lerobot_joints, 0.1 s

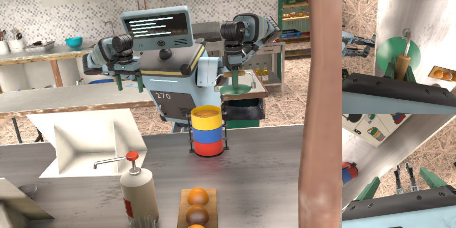R joints 138 10 -73 86 -69 111 -97, 432 -1 254, 0 0 -100, 0 -100 0, 110. L joints 44 130 0 106 133 -96 -50, 331 463 276, 0 1 -100, 89 46 0, 19. Torso joints 404. Base. Camera 1458 906 659, -76 -52 -38, -52 85 -11
{"right_j1.pos": 138.2, "right_j2.pos": 9.7, "right_j3.pos": -73.3, "right_j4.pos": 86.1, "right_j5.pos": -69.0, "right_j6.pos": 110.7, "right_j7.pos": -96.7, "right_grip.pos": 100, "left_j1.pos": 43.5, "left_j2.pos": 130.5, "left_j3.pos": 0.3, "left_j4.pos": 106.1, "left_j5.pos": 132.7, "left_j6.pos": -96.4, "left_j7.pos": -50.0, "left_grip.pos": 17, "t1.pos": 403.9, "forward.pos": 0.0, "left.pos": 0.0, "turn_left.pos": 0.0}

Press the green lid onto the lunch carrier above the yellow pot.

{"right_j1.pos": 138.1, "right_j2.pos": 9.7, "right_j3.pos": -73.3, "right_j4.pos": 86.1, "right_j5.pos": -69.1, "right_j6.pos": 110.6, "right_j7.pos": -96.7, "right_grip.pos": 100, "left_j1.pos": 34.2, "left_j2.pos": 132.5, "left_j3.pos": 10.0, "left_j4.pos": 105.6, "left_j5.pos": 135.3, "left_j6.pos": -93.4, "left_j7.pos": -43.8, "left_grip.pos": 0, "t1.pos": 404.2, "forward.pos": 0.1, "left.pos": 0.0, "turn_left.pos": 0.0}
